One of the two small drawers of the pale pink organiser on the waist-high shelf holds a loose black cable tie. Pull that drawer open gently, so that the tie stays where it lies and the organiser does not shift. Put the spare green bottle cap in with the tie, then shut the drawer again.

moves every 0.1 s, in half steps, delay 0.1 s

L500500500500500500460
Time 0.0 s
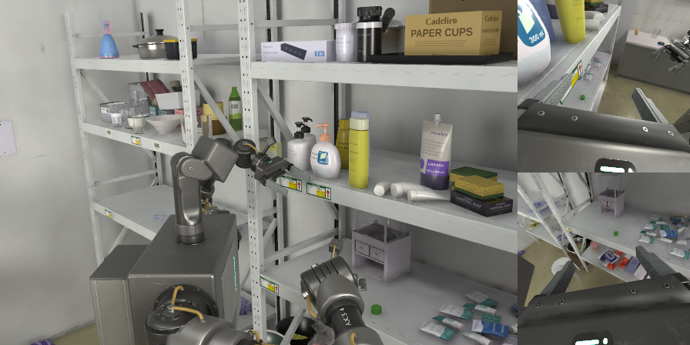C515 R545644527522544587598489481110e542624407 L529613628575537445437511423110e442640678

L492492498500502500460
L479478498500504500460
L458456495500510500460
L439438492498514499460
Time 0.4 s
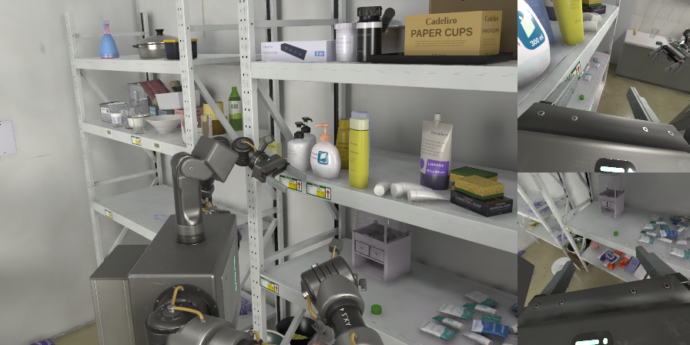C515 R545644527522544587598489481110e542624407 L526611628574537443436511424081e442640678

L426422488498520499460e483458498
Re501500498 L421412484497522501470e480448495
L424406478497526501500e487438496
L426404475497526501500
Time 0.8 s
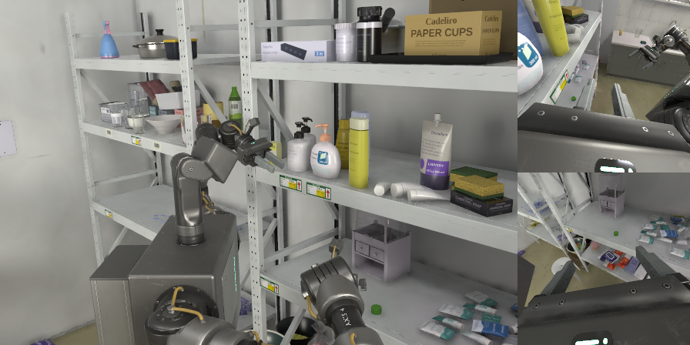C515 R545644527522544587598489481110e542624407 L512595626566536434427510433030e439632677

L429404472496526503500
L434402468498526504500
L438400463498526504500
L442400460501526503500
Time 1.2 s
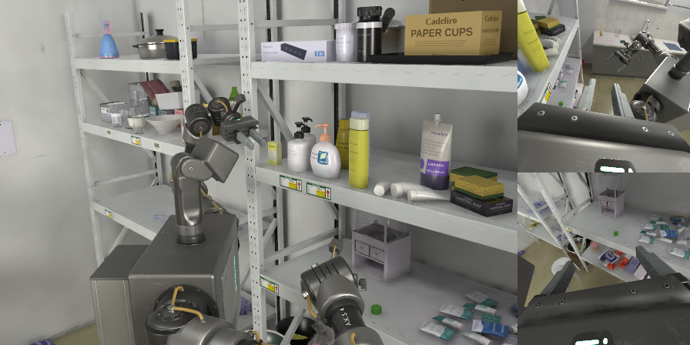C515 R545644527522544587598489481110e542624407 L498576621553537423416508446030e436618675

L445398458501526503500
L449398453499526502500
L452400452497526501500
L453400450497528501500
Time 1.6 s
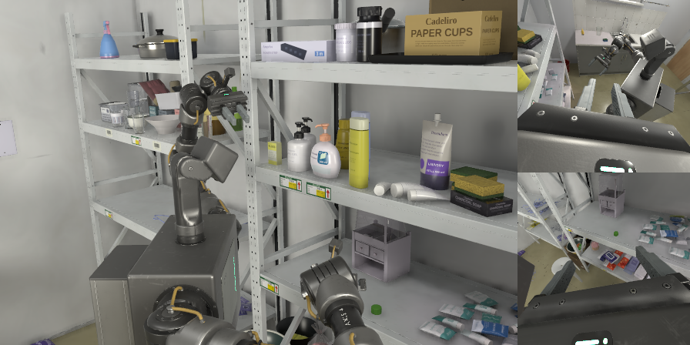C515 R544644527522544587598489481110e542624407 L488557612538538416408507461030e437603671

L456398449495530497500
L458398444491532496500
L461410448485532495500
L462430455478532494500
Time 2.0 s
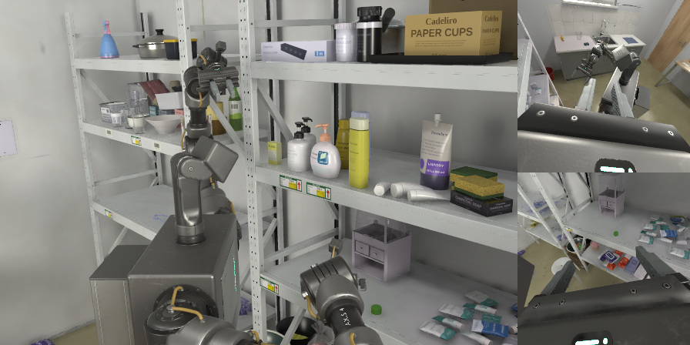C515 R544644527522544587598489481110e542624407 L479537602522536409402507479030e450590670

L467458473478528496500
L471484490481520497500
L479496501487512498500
L488500503
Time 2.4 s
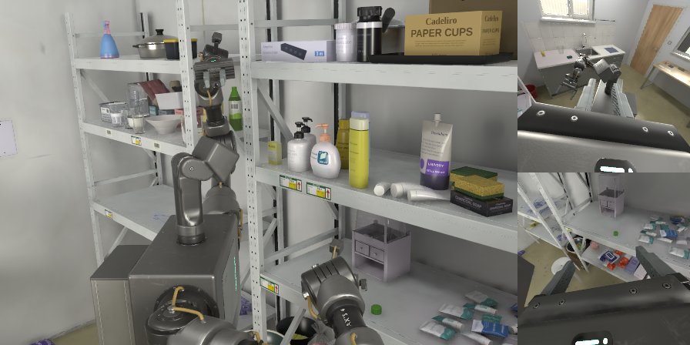C515 R545644527522544587598489481110e542624407 L473530597508524403400508494030e468589672

hold
hold
hold
hold
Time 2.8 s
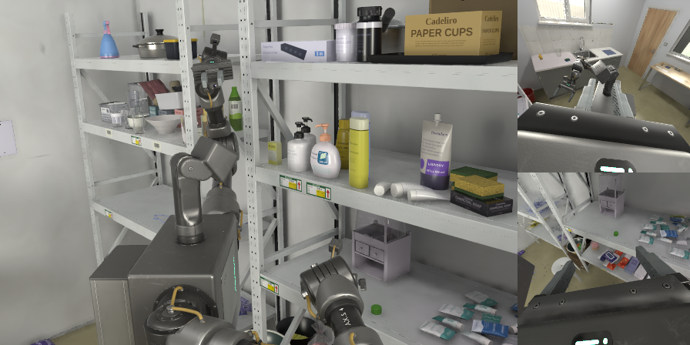C515 R544644527522544587598489481110e542624407 L471530597506522403400509495030e470591673

hold
hold
L499500502
hold
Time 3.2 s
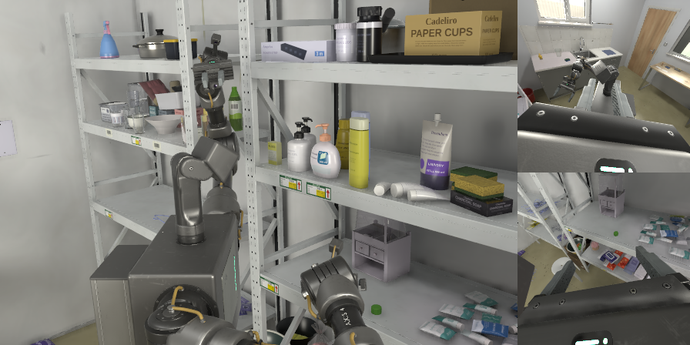C515 R545644527522544587598489481110e542624407 L472530597506522403400508495030e470591673

hold
hold
hold
L484508506496504500500
L465518512491510500500
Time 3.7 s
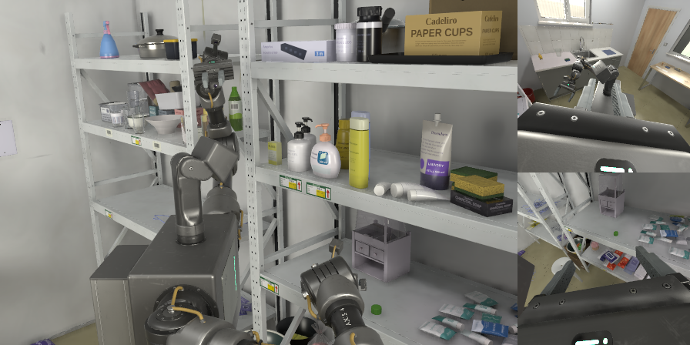C515 R545644527522544587598489481110e542624407 L472530597506522403400508496030e470591673

L450540525484512501500
L448560539478510500500
L461582548471504499500
L483592549468498498500
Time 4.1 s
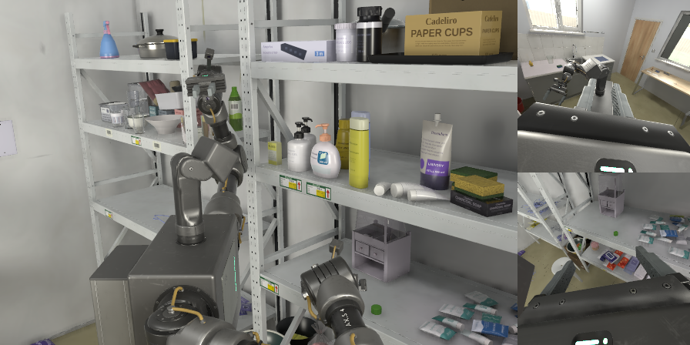C515 R545644527522544587598489481110e542624407 L463539602500510401400508501030e475603678

L515594547465494499500
L544588542467494499500e484668506
L570580534470494503500e481660493
L582576529471492504500e474644481
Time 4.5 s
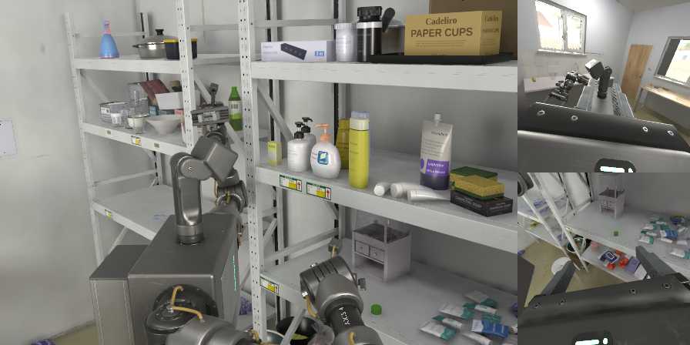C515 R544644527522544587598489481110e542624407 L467557612503487401400508496030e474636682

L583574525471492504500e472636471
L584574523471490504500
L585576522471488506500
L582578520470486507500
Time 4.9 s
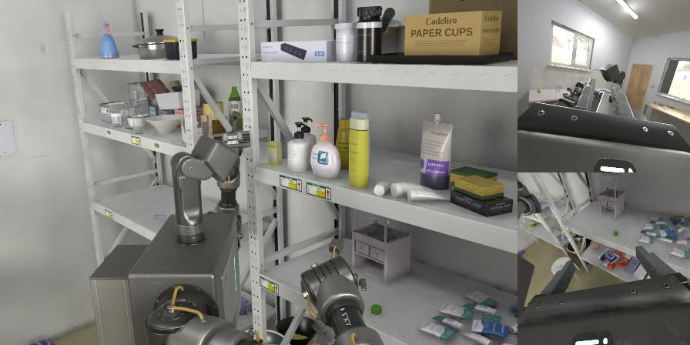C515 R545644527522544587598489481110e542624407 L484572616509467406401504489030e469663677

L578582518468484511500
L575586519467482513500
L570588521467482513500
L565590523466480515500
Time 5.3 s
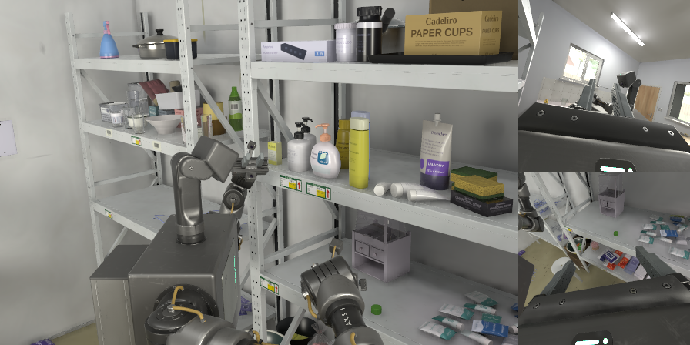C515 R545644527522544587598489481110e542624407 L499588620522448417403493479030e460686665

L560590523468480515500e440580408
L556588523469478518500
L550586525471478519500
L547586527471478519500
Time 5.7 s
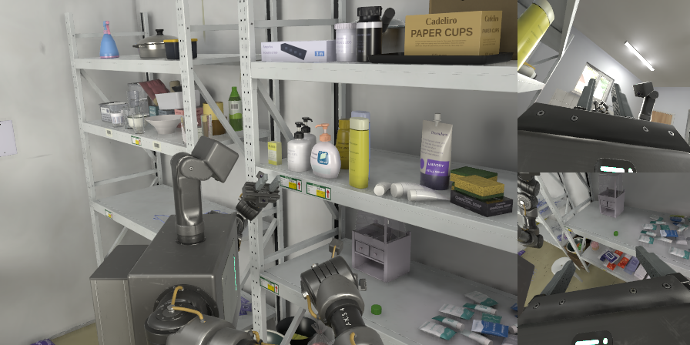C515 R545644527522544587598489481110e542624407 L511606625539435435408476469030e449703647

L548586530472480520500
L550584534472480520500
L551580536472478522500
L553576542472478522500
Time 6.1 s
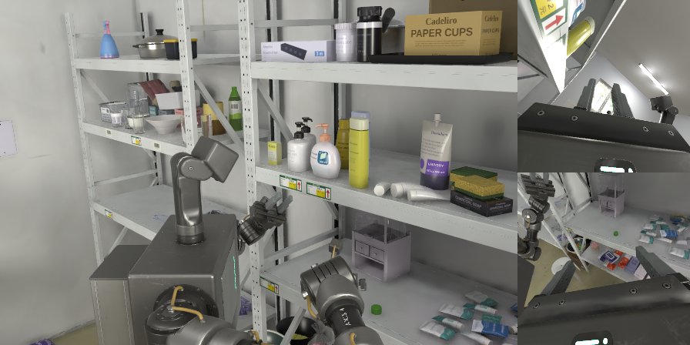C515 R545644527522544587598489481110e542624407 L521623631555430455417458463030e441712629

L557572548472478522500
L562568555472476520500
L567566559472474520500
L569562563472474520500
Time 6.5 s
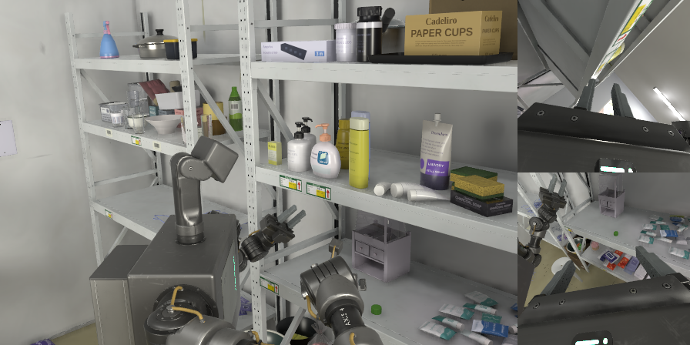C515 R544644527522544587598489481110e542624407 L532637640570432478430440461030e439716619

L569562565472476520500
L569560565474474521500
L567558564474474521500
L567556564474474521500
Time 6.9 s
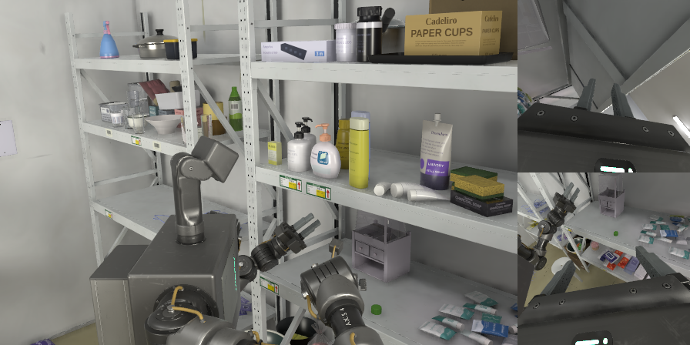C515 R545644527522544587598489481110e542624407 L546649653581441503446425462030e446720614

L563556562473474518500
L561556561473472518500
L559558558474472521500
L555556556474474521500
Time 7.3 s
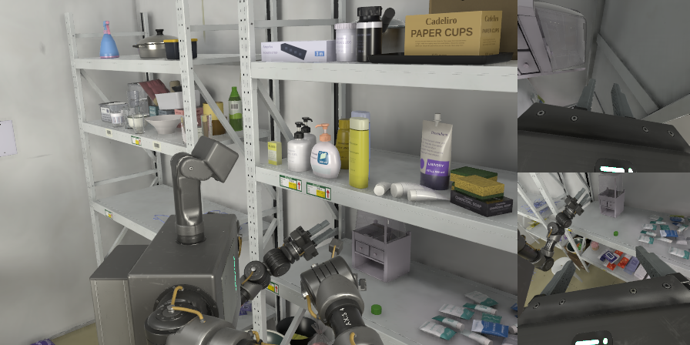C515 R545644527522544587598489481110e542624407 L559661665585454527463413469030e456723611

L552556552474474521500
L549554551472474520500
L546554547472476522500
L542552545472476522500
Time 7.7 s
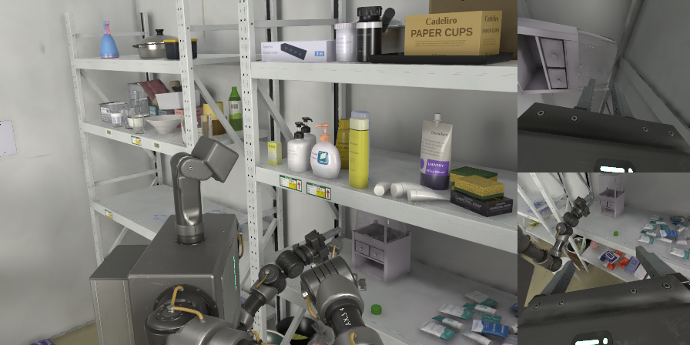C515 R545644527522544587598489481110e542624407 L569672675584473548481404480030e470725607

L535548542474478521500e579498474
L529544536475480519500
L523534527481486515500
L514524516486490511500
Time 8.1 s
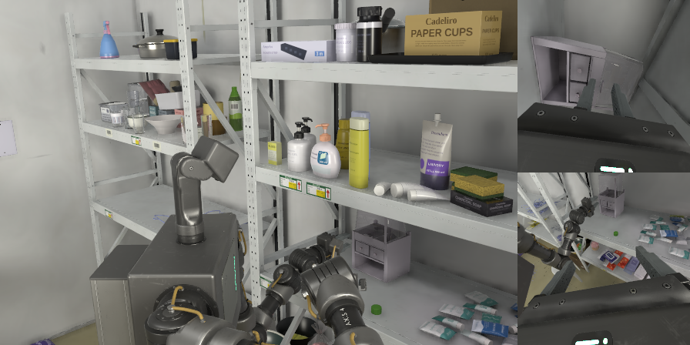C515 R545644527522544587598489481110e542624407 L576681683578494562496400495030e485725602

L506512510492494507500
hold
hold
hold
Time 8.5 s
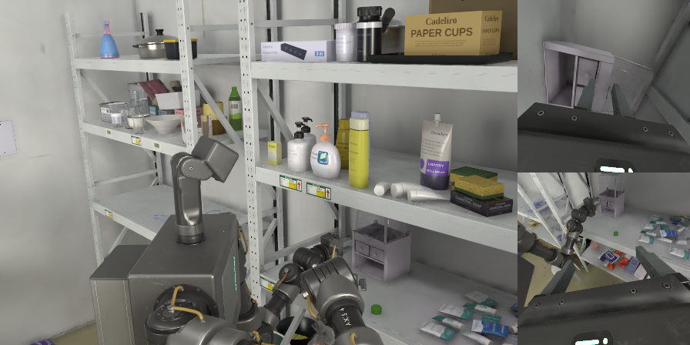C515 R545644527522544587598489481110e542624407 L578683684576500565500400500030e490724601

hold
hold
L499498497
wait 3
L512500508
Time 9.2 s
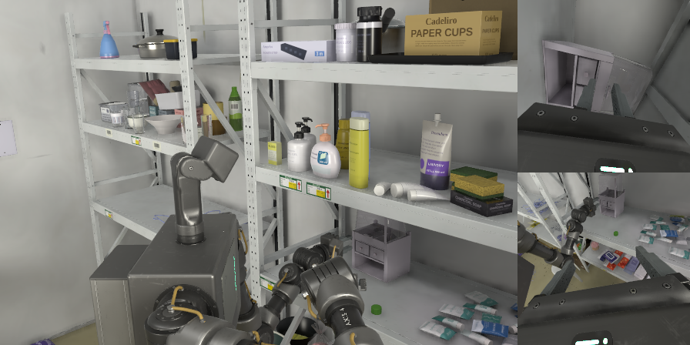C515 R545644527522544587598489481110e542624407 L578683684576500565500400500030e490724600

L525502517
L541504529
L548506534
L544504533
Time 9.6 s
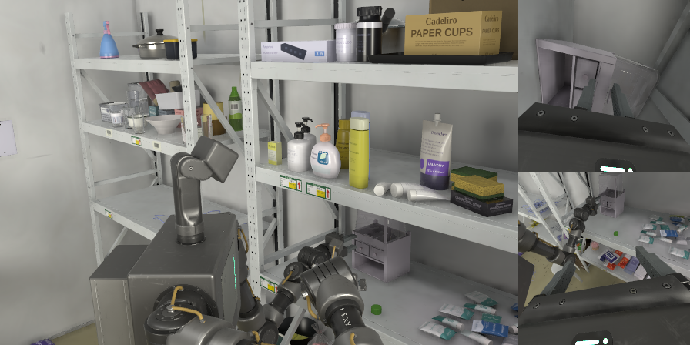C515 R545644527522544587598489481110e542624407 L582684687576500565500400500030e494723603

L533504523
L516508512
L505514504
L498516499494498508500
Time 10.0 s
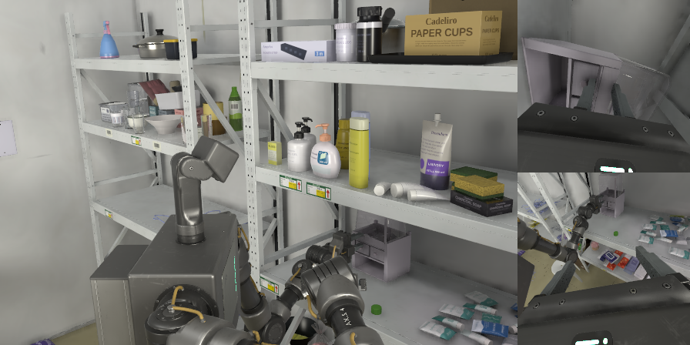C515 R545644527522544587598489481110e542624407 L589685692576500565500400500030e499721607

L497512496488498516504
L495510496481500524500
L495510496478500527506e524488514
L494510495476500531500e531484519
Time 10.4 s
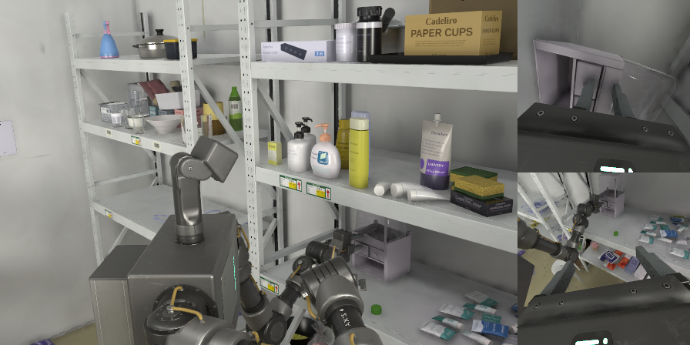C515 R544644527522544587598489481110e542624407 L588685691575512565510401507034e501720608

L494512495476500531505
L494510495476500531500
L494512495473500532505
L494512495476500531500
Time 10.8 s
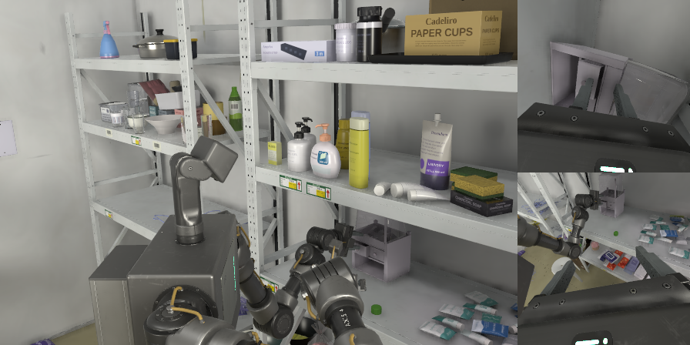C515 R544644527522544587598489481110e542624407 L587685690570535562529406521041e506716612

L494512495477500529505
L494512495481500526500
L495512497481500524505
L495512496482500523500
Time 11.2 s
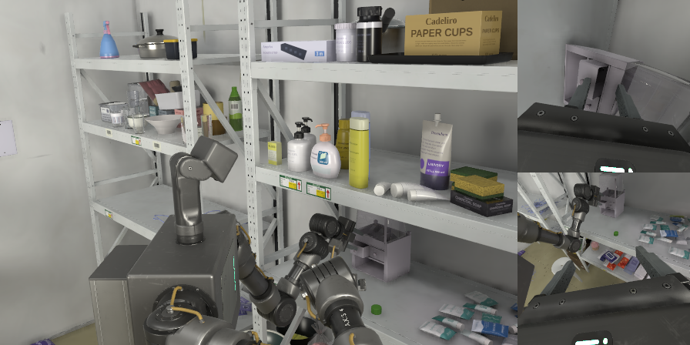C515 R544644527522544587598489481110e542624407 L586685689563554556544416533048e509711622

L495512496482500523506
L495512496483500521500
L495512497484500519505
L495512497488500516500
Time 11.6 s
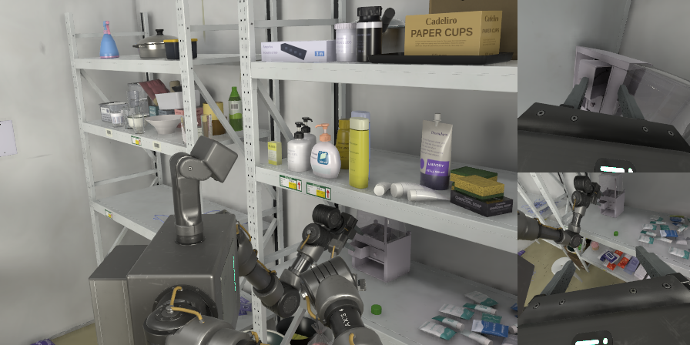C515 R544644527522544587598489481110e542624407 L584685688555567550554426540057e513707628

L495512497489500514503
L496512498489500514500
R501500503 L496512498489500513500
L498512499
